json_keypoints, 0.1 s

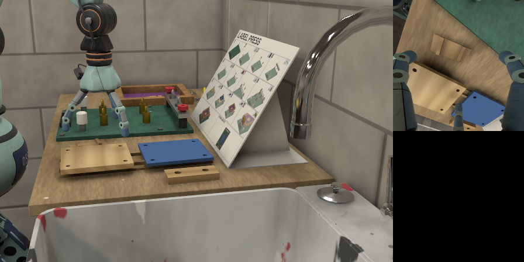R 268 -89 64, 0 1 -100, 100 10 0, 142, tips 0 -86 143, 73 42 143, -73 42 144. Base. Camera 266 -1184 391, 20 93 -30, 98 -21 1
{"arm": {"points": [268.2, -89.6, 183.6, 187.1, -96.4, 63.8, 348.5, -80.9, 63.3], "thumb": [0.0, -86.3, 142.5], "index": [73.1, 42.2, 143.0], "middle": [-72.6, 42.1, 143.9]}, "base": [0.0, 0.0, 0.000]}

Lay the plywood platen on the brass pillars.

{"arm": {"points": [242.7, -144.0, 176.1, 161.8, -150.7, 56.2, 323.4, -138.2, 56.1], "thumb": [0.0, -93.1, 139.6], "index": [81.0, 46.1, 140.0], "middle": [-80.9, 46.6, 139.8]}}
